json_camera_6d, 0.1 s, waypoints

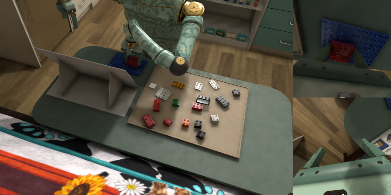R -408 -407 1336, -2 64 77, 64 60 -48, 110. L -75 -195 1367, -3 64 77, -93 -31 22, 62. Base. Camera 957, 2 -64 -77
{"right": {"position": [-0.408, -0.407, 1.336], "rotation": [0.766, -0.482, 0.425, 0.642, 0.597, -0.481], "gripper": 0.110}, "left": {"position": [-0.075, -0.195, 1.367], "rotation": [-0.378, 0.703, -0.603, -0.925, -0.307, 0.223], "gripper": 0.062}, "base": [0.000, 0.000, 0.000]}

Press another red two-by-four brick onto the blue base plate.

{"right": {"position": [-0.407, -0.407, 1.336], "rotation": [0.758, -0.492, 0.429, 0.652, 0.587, -0.479], "gripper": 0.110}, "left": {"position": [-0.075, -0.192, 1.369], "rotation": [-0.378, 0.703, -0.603, -0.925, -0.306, 0.223], "gripper": 0.052}, "base": [0.000, 0.000, 0.000]}
